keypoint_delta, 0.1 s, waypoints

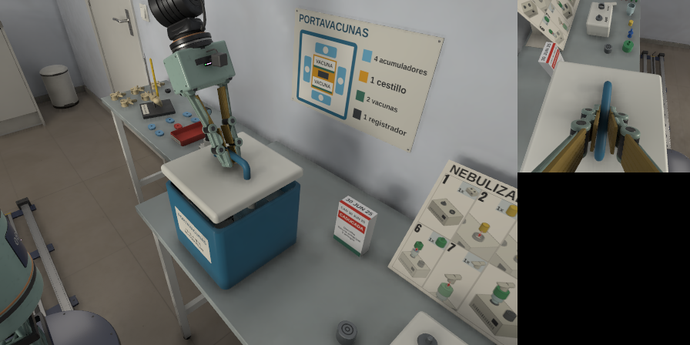R -73 432 652, 28 90 -33, -77 0 -64, 14. Camera 712, -1 59 80, 100 2 0

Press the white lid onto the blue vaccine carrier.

R501508500489500493508500509
